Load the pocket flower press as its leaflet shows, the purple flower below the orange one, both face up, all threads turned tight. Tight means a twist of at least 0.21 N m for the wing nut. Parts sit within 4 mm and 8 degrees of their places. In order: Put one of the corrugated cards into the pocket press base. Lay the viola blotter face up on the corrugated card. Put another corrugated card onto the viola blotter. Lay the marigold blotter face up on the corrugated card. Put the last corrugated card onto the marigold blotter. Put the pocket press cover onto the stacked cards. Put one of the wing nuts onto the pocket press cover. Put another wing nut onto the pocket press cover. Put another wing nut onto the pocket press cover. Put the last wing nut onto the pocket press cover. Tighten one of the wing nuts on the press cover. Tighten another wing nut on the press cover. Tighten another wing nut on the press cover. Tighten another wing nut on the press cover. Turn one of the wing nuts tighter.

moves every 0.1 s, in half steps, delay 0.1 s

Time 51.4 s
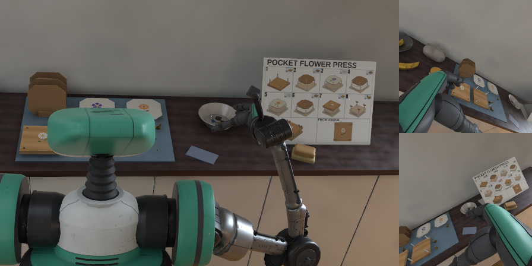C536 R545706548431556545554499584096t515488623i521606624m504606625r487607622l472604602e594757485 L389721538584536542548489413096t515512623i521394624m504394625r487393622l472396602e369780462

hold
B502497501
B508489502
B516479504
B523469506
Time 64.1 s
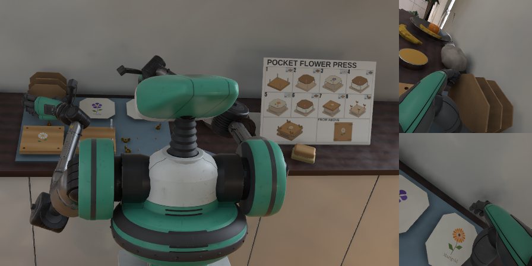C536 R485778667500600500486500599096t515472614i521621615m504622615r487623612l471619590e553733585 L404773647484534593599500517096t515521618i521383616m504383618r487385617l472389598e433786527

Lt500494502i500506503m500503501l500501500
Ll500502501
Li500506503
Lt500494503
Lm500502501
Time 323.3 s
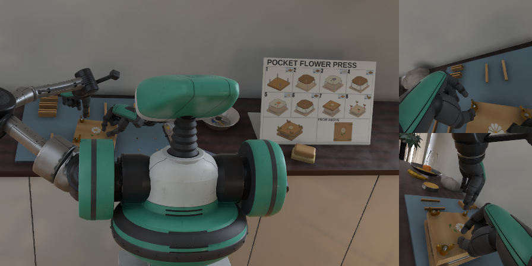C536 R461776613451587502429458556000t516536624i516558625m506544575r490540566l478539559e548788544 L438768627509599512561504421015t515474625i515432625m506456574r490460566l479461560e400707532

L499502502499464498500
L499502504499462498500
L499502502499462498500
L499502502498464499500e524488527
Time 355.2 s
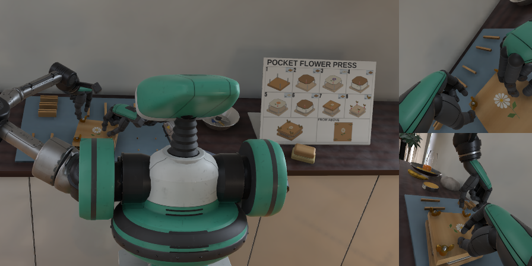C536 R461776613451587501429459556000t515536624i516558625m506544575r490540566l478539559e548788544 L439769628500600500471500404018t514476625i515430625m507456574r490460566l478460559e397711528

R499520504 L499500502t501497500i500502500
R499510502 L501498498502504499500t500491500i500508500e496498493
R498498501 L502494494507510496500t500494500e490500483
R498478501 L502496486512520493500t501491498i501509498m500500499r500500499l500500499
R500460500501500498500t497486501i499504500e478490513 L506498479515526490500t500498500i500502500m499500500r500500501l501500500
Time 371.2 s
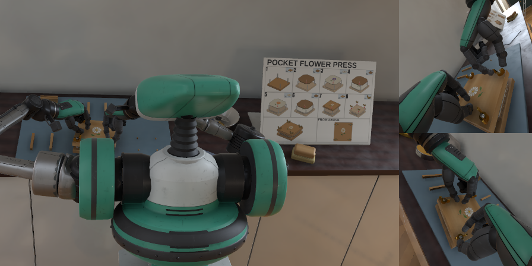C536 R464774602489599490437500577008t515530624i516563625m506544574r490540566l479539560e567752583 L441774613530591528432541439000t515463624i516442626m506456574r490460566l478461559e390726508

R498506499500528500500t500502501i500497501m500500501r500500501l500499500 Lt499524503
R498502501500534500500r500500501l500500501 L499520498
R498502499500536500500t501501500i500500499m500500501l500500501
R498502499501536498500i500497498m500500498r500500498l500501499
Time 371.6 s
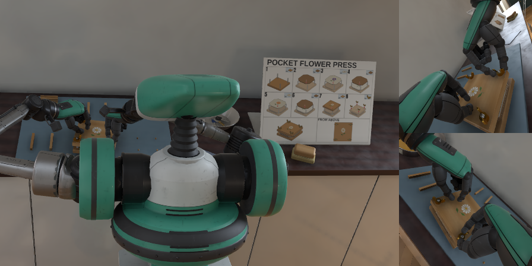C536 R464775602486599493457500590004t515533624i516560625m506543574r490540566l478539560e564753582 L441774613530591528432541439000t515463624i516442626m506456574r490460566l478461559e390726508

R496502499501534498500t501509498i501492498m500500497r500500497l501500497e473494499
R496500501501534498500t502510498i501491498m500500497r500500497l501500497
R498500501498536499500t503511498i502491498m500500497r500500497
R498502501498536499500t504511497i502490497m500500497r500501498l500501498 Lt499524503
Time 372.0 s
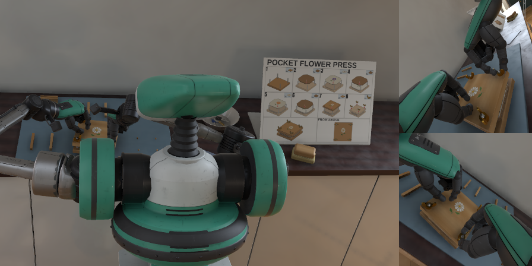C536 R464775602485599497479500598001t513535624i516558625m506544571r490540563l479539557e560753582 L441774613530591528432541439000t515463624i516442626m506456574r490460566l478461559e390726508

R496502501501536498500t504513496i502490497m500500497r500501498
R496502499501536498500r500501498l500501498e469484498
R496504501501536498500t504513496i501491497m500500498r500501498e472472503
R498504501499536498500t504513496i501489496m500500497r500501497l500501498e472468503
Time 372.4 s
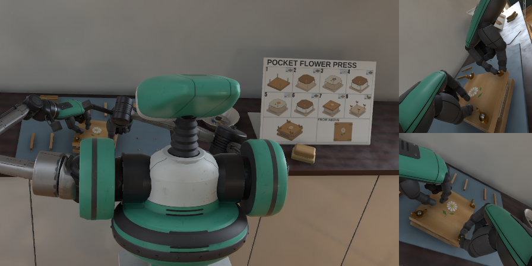C536 R464775602485599501509500600000t511537623i518554624m506544568r490541560l478541554e552750581 L441774613530591528432541439000t515464624i516442626m506456574r490460566l478461559e390726508

R498504501498532499500t505511497i501492497l500501498e473472501
R498504501498520499500t506508498i500494498m500500497r500501498l500501498
Rt504501500i499498499m500501498r499501498 Lt500523504
Rt504499501i499500500
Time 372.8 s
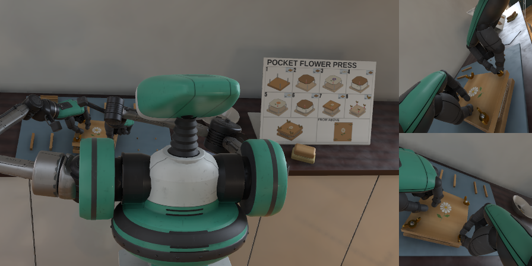C536 R464775602485599503524500597000t511542622i517553624m506544564r490542557l478542552e549746581 L441774613530591528432541439000t515464624i516442626m506456574r490460566l478461559e390726508

Rt505497501i499501500m500500501r500500501l501499501 Lt500522504
R498504501499502498500t505496501i499502500m500499503r500499502l501499502 Lt500522503
R498506501499514498500t505495502i499503501m500499504r500499504l501499503e485486500
R498506501501528498500i499503501m500500504l500499503e477476500
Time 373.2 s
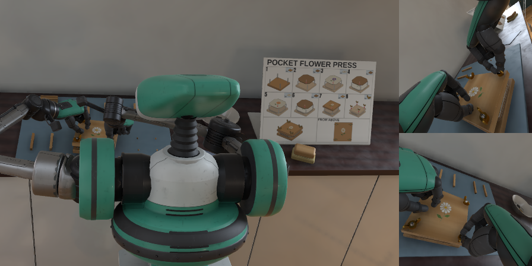C536 R464775602485599504528500596000t510541622i517554624m506544567r490542559l479541554e547745581 L441774613530591528432541439000t515463625i516442626m506456574r490460566l478461559e390726508

R498504501500534500500t506499501i499500500e472474496 L501520498
R498506499498536499500t506498501m500500501e469474492 Lt499523502
R498506499499536498500t507497501i499502500l501500499e469470492
R498504499499534498500l501500500e471464494
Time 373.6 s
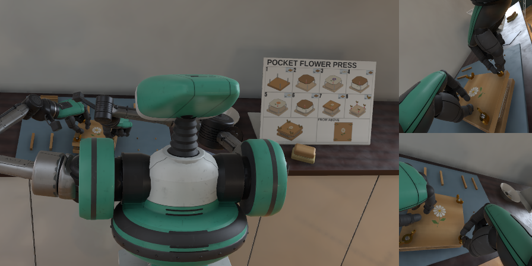C536 R464775602487599508552500586000t507541621i517553624m506544569r490542561l478540555e541739580 L441774613530591528432541439000t515464624i516442626m506456574r490460566l478461559e390726508

R500504500498522499500t508496502
Rt509500502i500499500
Rt509503500i500496499m500500497r500500498l500501498 Lt500521503
Rr500501497
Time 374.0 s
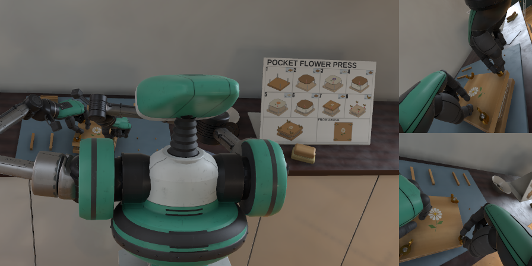C536 R464775602487599509560500580000t507541622i517553624m506544569r490542561l479540555e539736579 L441774613530591528432541439000t515464624i516442626m506456574r490460566l478461559e390726508

R498506499499504498500t509500501i500499500m500500497l500501498e496492499
R499506498499516498500t509499501i499501500m500501498e487478494
R499504498500526500500t509498502i499503501m500501500e479468492
R498504499500520500500t509496502m500500502r500499501l500499501
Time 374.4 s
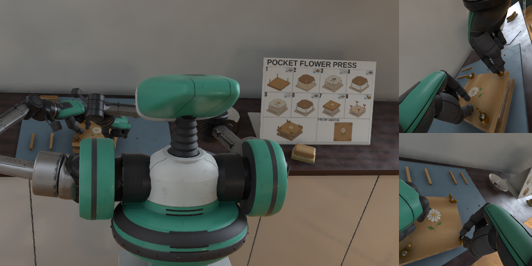C536 R464775602489599510566500576000t507541621i518552624m506544565r490542558l478541553e538734579 L441774613530591528432541439000t515464624i516442626m506456574r490460566l478461559e390726508

Ri499504501m500499503r500499502l501499502 Lt500520503
Rt509495502i498504501m500499503r500499503 L498520499
Ri498505501m500500503r500499503l501499502
R498506499498498499500i498504501m500500502 L499520498
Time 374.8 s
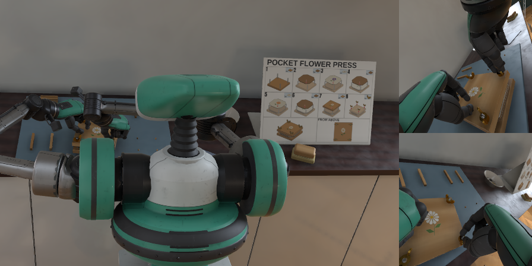C536 R464775602489599511570500572000t506541621i518552624m506544569r490541561l479540555e536731578 L441774613530591528432541439000t516464624i516442626m506456574r490460566l478461559e390726508

R501506498498486499500t509497502l500500501e514484508 Lt499519503
R502506499498472499500i499503501e527472516
R502506499498466499500t509495502i499505501m500500501r500500501l500500501
R500506500498466499500t508493502i499507501m500500502r500500502l500500502
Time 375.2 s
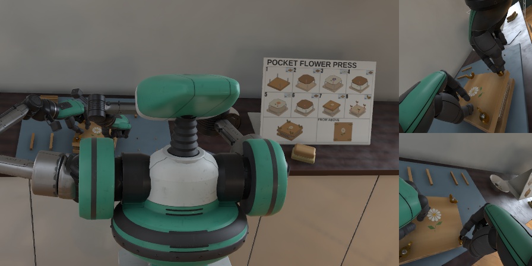C536 R464775602488599509559500581000t508540622i517553624m506544570r490541562l479540556e539728580 L441774613530591528432541439000t516463624i516442626m506456574r490460566l478461559e390726508

R500504500498464499500t507487503i498513502m500500502r500500502l500499502
R500500500498466499500t507490503i498510502m500500502r500500502l500500502 Lt499520503
R498492499498478499500t507483503i498513502m500500502r500500502
R496482499t506483502i498510500m500500502 Lt499519503
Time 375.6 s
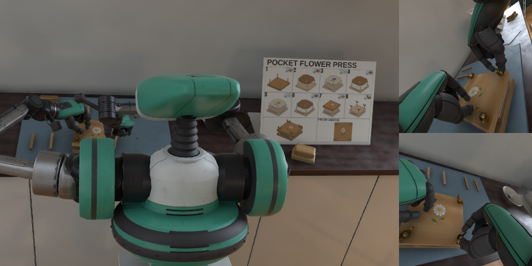C536 R465774602486599505539500592006t512533624i516564625m506544573r490541565l478539559e546726583 L441774613530591528432541439000t515464624i516442626m506456574r490460566l478461559e390726508

R498474501500498500500t505488500e504478501
R497474503t501497500i500501500e502470501
R499484504t498503500i500497500e500478500 Lt498520503
R499494502t497505500
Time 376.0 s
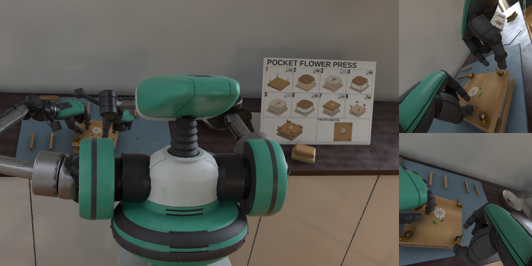C536 R464769602486599505537500593022t517521625i515571626m506544574r490541566l478539559e546722583 L441774613530591528432541439000t515463624i516442626m506456574r490460566l478461559e390726508

Ri500498500
R498502501
Rt500502500i500498500
R499498502499496502500t501505499i501495499m500500499
R499494502501490504500t500501500i500499500m499500500
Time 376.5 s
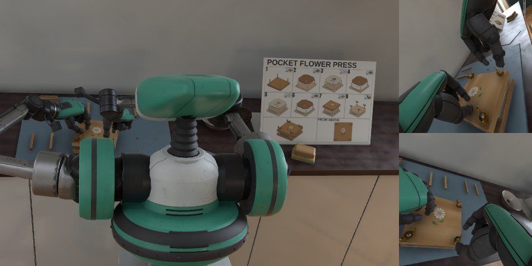C536 R464769602486599505537500593016t515525625i515568626m506544574r490541566l478539559e546721583 L441774613530591528432541439000t515463624i516442626m506456574r490460566l478461559e390726508

R499496502500484506500m500500501
R501500502500478508500m500500501
R501504502501472511500 Lt499519503
R501506502503470511500
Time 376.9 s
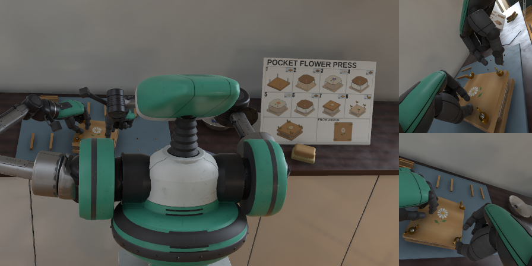C536 R464768602479598503521501598015t515526625i515568626m506543574r490541566l478539559e554722586 L441774613530591528432541439000t515463624i516442626m506456574r490460566l478461559e390726508

R501506502501472511500
R501506502499476510500
R499504502500480508500e532502505
R499502502500486506500
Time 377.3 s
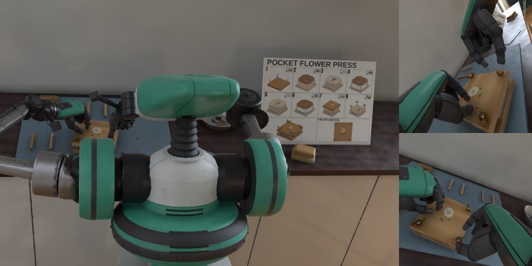C536 R465769602472596500502501600015t515526625i515568626m506543574r490541566l478539559e563724587 L441774613530591528432541439000t515463624i516442626m506456574r490460566l478461559e390726508

hold
R499504502500498500500
hold
R498502501500500500500
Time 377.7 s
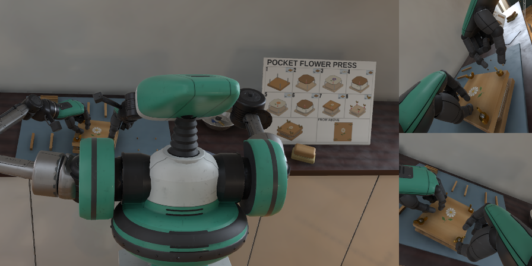C536 R465769602471596499499500600015t515526625i515568626m506543574r490541566l478539559e564723588 L441774613530591528432541439000t515463624i516442626m506456574r490460566l478461559e390726508

R498504501t500504500i500497500
R498516501500496500500t500504499i500496499
R498528501500492500500t501513497i502487497m500500498r500500498l501500499
R498532501t500501500i500498500m500500499r500499500l501500500
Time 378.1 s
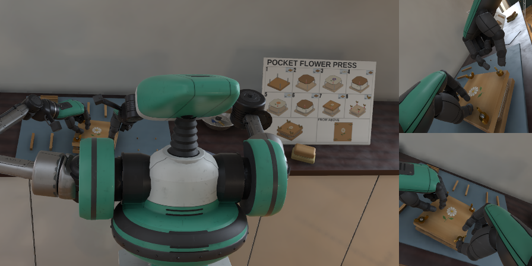C536 R464772602471596499496500600007t515532623i516562624m506543574r490541565l479539559e565725588 L441774613530591528432541439000t515463624i516442626m506456574r490460566l478461559e390726508

R498528501t500506499i500494499m500500498r500500499l500500499
R498516501500514500500t499496501i499503501m500500501r500500501l500500501
R498506499500528500500t500501501i500498501
R498502499500536500500t500496501e464496496
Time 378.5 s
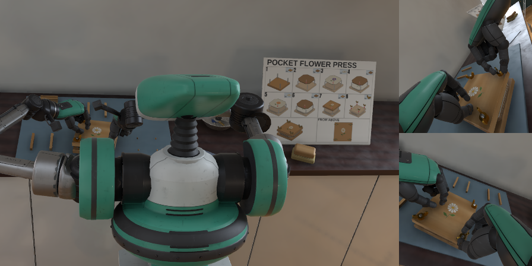C536 R464775602470595501505500600005t515532624i516561625m506543574r490540566l479539559e562727587 L441774613530591528432541439000t515463624i516442626m506456574r490460566l478461559e390726508

R496500499500536500500t501504499i501496499
R496502499499536498500t501515495i502487495m500500498r500500498l500500498
R496500501499536498500t503524491i504480491m500500497r500500497
R496500501501534498500t504521493m500500497r500500497l501500497
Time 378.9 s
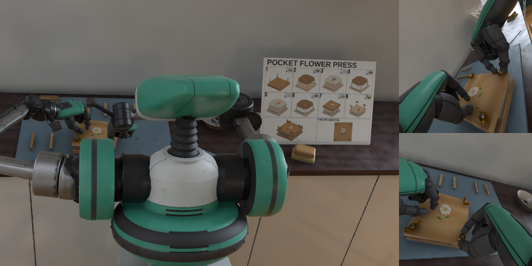C536 R464775602472596509532501595000t512537623i518554624m506544572r490540564l478539558e554727586 L441774613530591528432541439000t515463624i516442626m506456574r490460566l478461559e390726508

R496502501500536500500t505514495i501488495m500500497r500500497
R494502500500536500500t504511496i499488495m500500497r500500497l501501498 Lt499519503
R493504502500536500500t505511496i500487494m500500497r500500497l500500498e461502485
R496504501501536498500t507509497i501489495m500500497r500500497l500500498
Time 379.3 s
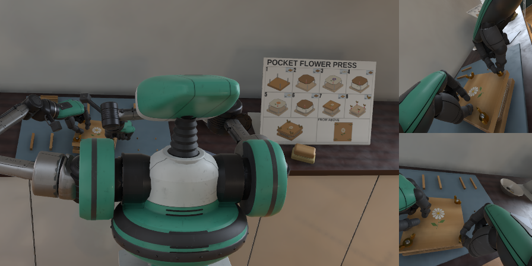C536 R464775602475596515553500585000t509542621i518553624m506544569r490540561l479540555e548729584 L441774613530591528432541439000t515463624i516442626m506456574r490460566l478461559e390726508

R498504499501536498500t508506498i501492496m500500497l500500498
R496504499500536500500t508504499i500494497m500500497r500501497l500501498 L498520499
R498504499498532499500t508502500i499496498m500500497l500501498e467498483
R498504499498520499500m500501498l500501498
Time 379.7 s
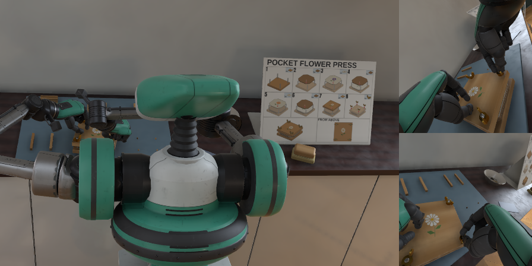C536 R464775602479595522573500568000t506543620i518553623m506544565r490541558l479540553e540730580 L441774613530591528432541439000t515463624i516442626m506456574r490460566l478461559e390726508

Rt509501501i499497499m500501498r499501499
Rm500501499l500501499
R501506498500502500500r500502499
Rt510500501i499498499
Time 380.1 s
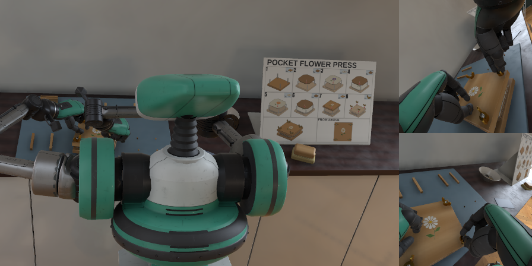C536 R464775602481595523577501564000t505543621i518553623m506545563r490542556l478542551e537729579 L441774613530591528432541439000t516463624i516442626m506456574r490460566l478461559e390726508

Rt510499501i499499499
R500506500499498498500t510498501i499500499
R502506499499486498500i499500500
R502506499500472500500t509499502
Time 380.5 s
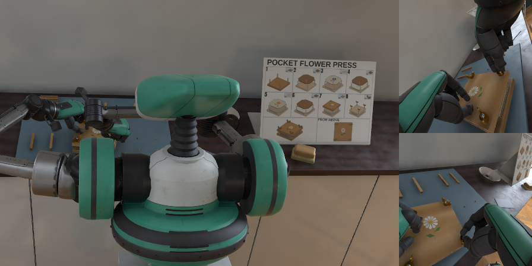C536 R464775602481596522576500565000t506542620i518553623m506545563r490543556l478542551e537729579 L441774613530591528432541439000t515463624i516442626m506456574r490460566l478461559e390726508

R504506501498466499500t508496502i499502500m500500502r500499502l500499501
R502506501498464499500t507493503i498506502m500499505r500498506l501498505e536488518
R502504501498464499500t507486503i498513502m500497508l501498507 Lt498519503
R502500501500466500500t507489503i498510502m500499508
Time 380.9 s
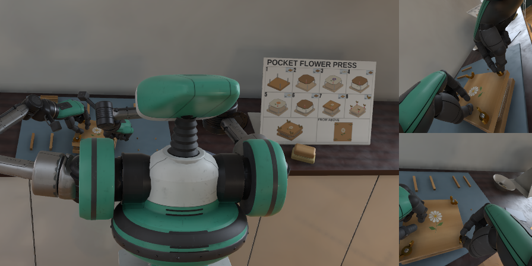C536 R464775602475596516554500584000t509541621i517555624m506543568r490541561l479540556e546726583 L441774613530591528432541439000t515463624i516442626m506456574r490460566l478461559e390726508

R499492502500480500500t508481504i497517502r500498504l500499504 L500520500
R496482501t508481503i498512501m500501503l500500502 Lt498519503
R497474503498498499500t506487501r500500502 Lt498519503
R499474502t501497500i500500499r500501501
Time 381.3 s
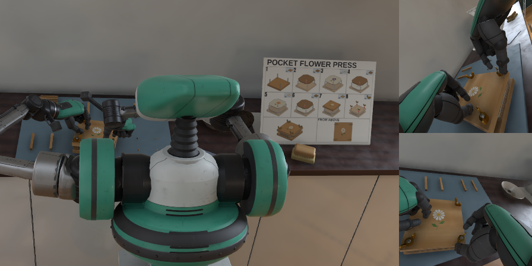C536 R464772602474596514547500588022t517521625i515572626m507543574r490539565l479539559e549725584 L441774613530591528432541439000t515463624i516442626m506456574r490460566l478461559e390726508

R499484502t498504499i501496499r500501501
Rt497506500
hold
Rt499502500
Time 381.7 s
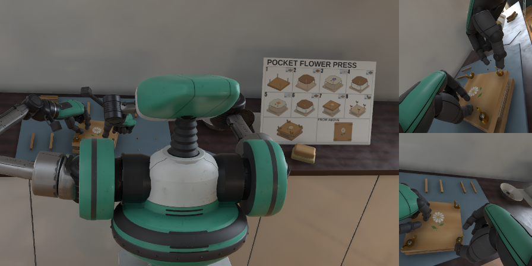C536 R464769602474596513546501589018t516524625i515569625m507544574r490540566l479540559e549724584 L441774613530591528432541439000t515463624i516442626m506456574r490460566l478461559e390726508

hold
hold
R499500504
hold
hold
R499502502
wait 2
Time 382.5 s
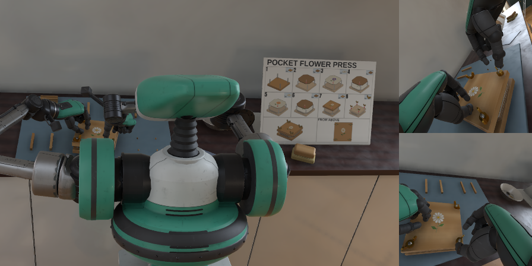C536 R464769602474596513546501589017t515525625i515569625m507544574r490540566l479540559e549724585 L441774613530591528432541439000t515463624i516442626m506456574r490460566l478461559e390726508

R498498506501494498500t500502499
R499492510501486498500t500506499i500496500m500500499r500500499l500500499
R500494516501478496500t500501500i500499500m500500501r500500501l500499500
R499500520502470494500t500502500i500499500m500500501e525486507
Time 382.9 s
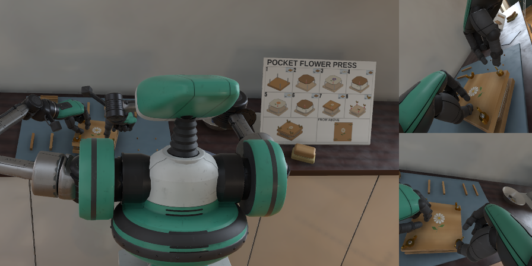C536 R464767603474596512540500592012t515528624i516567625m507543573r490540565l478539559e551723585 L441774613530591528432541439000t515463624i516442626m506456574r490460566l478461559e390726508

R498502522502464494500t500497500
R499502525502464494500
R498502524502464494500
R498502524504462493500
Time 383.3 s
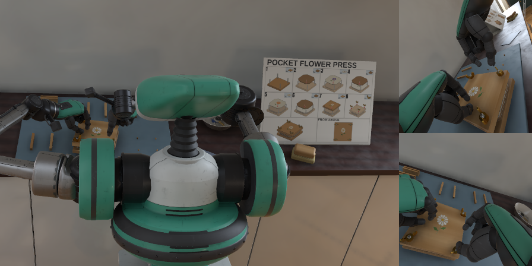C536 R464768607476597507515497599015t515526624i516568625m507543574r490540566l478539559e557721586 L441774613530591528432541439000t515463624i516442626m506456574r490460566l478461559e390726508

R498502522504462493500
R498504522502464494500e528494504
R498504522502464494500
R499502525502464494500
